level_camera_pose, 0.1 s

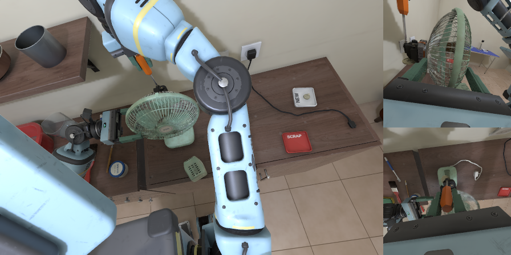R -216 382 384, 0 100 2, 96 -1 28, 25. L -277 505 246, 99 7 13, 13 0 -99, 93. Base. Camera 786, -16 91 39, 98 18 0
R446595346500600502596499528025 L431626311599507513513500401093 B500500500

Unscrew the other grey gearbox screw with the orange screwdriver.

R446595347501600501600499508000 L431626312599507513513500401092
